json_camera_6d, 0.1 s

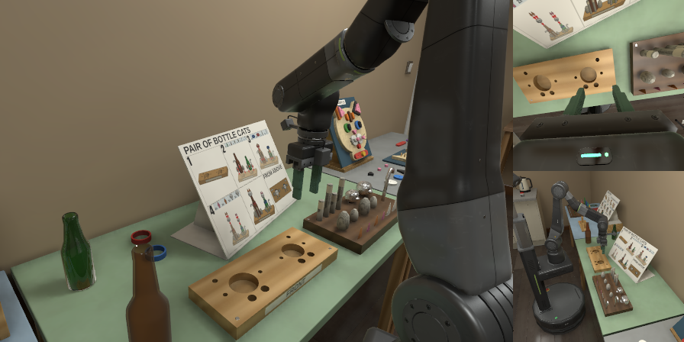R 118 47 759, -5 94 34, 75 -19 63, 52. Base. Camera 483, 5 -94 -35
{"arm": {"position": [0.118, 0.047, 0.759], "rotation": [-0.659, -0.293, 0.693, 0.750, -0.189, 0.634], "gripper": 0.052}, "base": [0.000, 0.000, 0.000]}

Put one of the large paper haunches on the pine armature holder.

{"arm": {"position": [0.162, 0.056, 0.793], "rotation": [-0.619, -0.301, 0.726, 0.784, -0.180, 0.594], "gripper": 0.052}, "base": [0.000, 0.000, 0.000]}
